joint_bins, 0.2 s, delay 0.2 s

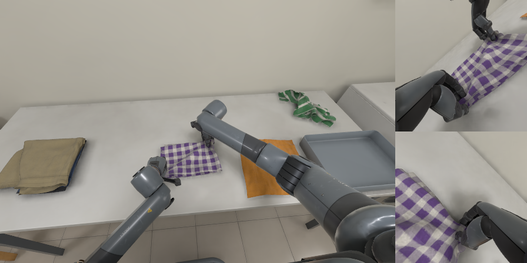R joints 42 23 -47 68 38 -73 35, 623 -115 828, -40 -4 -92, 91 9 -40, 0, tips 18 41 122, 24 57 125, 6 58 124, -13 51 121. L joints 0 23 -43 108 -15 -64 51, 486 96 828, 7 2 -100, -100 3 -7, 15, tips 17 -31 124, 25 -62 124, 6 -63 124, -14 -63 121. Torso joints 736. Base. Head -7 49. Camera 128 -9 1488, 66 -8 -75, -12 -99 0

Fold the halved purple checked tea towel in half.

128 128 128 128 128 128 128 0 128 128 128 128 128 128 128 128 128 128 128 128 127 128 128 131 128 126 127 58 128 129 128 128 127 128 128 127 128 128 127 128 128 128 128 128 128 128
